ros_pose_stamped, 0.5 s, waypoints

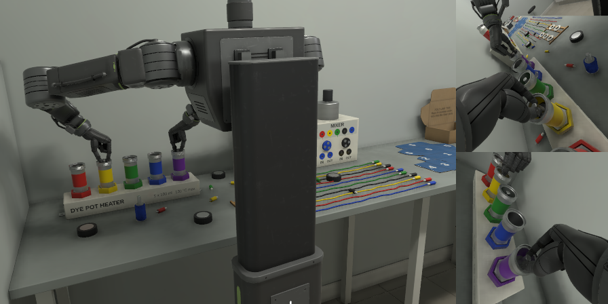R 486 58 173, 2 2 -100, 74 67 3, 2, tips 13 28 104, 14 47 106, 6 37 53, -8 36 47, -18 36 43. L 496 323 173, -1 -1 -100, 5 100 -1, 1, tips 13 -29 105, 14 -49 106, 6 -38 53, -8 -36 47, -18 -35 42. Base. Camera -825 452 528, 88 -40 -27, -43 -90 -4
right_pose: {position: {x: 0.4860, y: 0.0579, z: 0.1727}, orientation: {x: 0.403, y: 0.915, z: 0.016, w: 0.005}}
right_gripper: {position: 0.0020}
right_thumb: {thumb_x: 0.0132, thumb_y: 0.0276, thumb_z: 0.1043}
right_index: {index_x: 0.0135, index_y: 0.0470, index_z: 0.1061}
right_middle: {middle_x: 0.0057, middle_y: 0.0375, middle_z: 0.0532}
right_ring: {ring_x: -0.0083, ring_y: 0.0364, ring_z: 0.0474}
right_little: {little_x: -0.0184, little_y: 0.0355, little_z: 0.0433}
left_pose: {position: {x: 0.4957, y: 0.3226, z: 0.1732}, orientation: {x: -0.027, y: -1.000, z: 0.006, w: 0.003}}
left_gripper: {position: 0.0014}
left_thumb: {thumb_x: 0.0129, thumb_y: -0.0293, thumb_z: 0.1049}
left_index: {index_x: 0.0135, index_y: -0.0485, index_z: 0.1058}
left_middle: {middle_x: 0.0056, middle_y: -0.0381, middle_z: 0.0531}
left_ring: {ring_x: -0.0081, ring_y: -0.0358, ring_z: 0.0469}
left_little: {little_x: -0.0184, little_y: -0.0348, little_z: 0.0425}
base: {forward: 0.0000, left: 0.0000, turn_left: 0.000}

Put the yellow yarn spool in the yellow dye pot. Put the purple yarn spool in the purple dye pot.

right_pose: {position: {x: 0.4857, y: 0.0580, z: 0.1673}, orientation: {x: 0.403, y: 0.915, z: 0.017, w: 0.006}}
right_gripper: {position: 0.0000}
right_thumb: {thumb_x: 0.0141, thumb_y: 0.0370, thumb_z: 0.1015}
right_index: {index_x: 0.0151, index_y: 0.0371, index_z: 0.1028}
right_middle: {middle_x: 0.0056, middle_y: 0.0374, middle_z: 0.0531}
right_ring: {ring_x: -0.0083, ring_y: 0.0365, ring_z: 0.0472}
right_little: {little_x: -0.0182, little_y: 0.0356, little_z: 0.0433}
left_pose: {position: {x: 0.4954, y: 0.3223, z: 0.1671}, orientation: {x: -0.027, y: -1.000, z: 0.005, w: 0.001}}
left_gripper: {position: 0.0000}
left_thumb: {thumb_x: 0.0137, thumb_y: -0.0410, thumb_z: 0.1010}
left_index: {index_x: 0.0145, index_y: -0.0378, index_z: 0.1020}
left_middle: {middle_x: 0.0056, middle_y: -0.0381, middle_z: 0.0530}
left_ring: {ring_x: -0.0082, ring_y: -0.0360, ring_z: 0.0468}
left_little: {little_x: -0.0182, little_y: -0.0348, little_z: 0.0424}
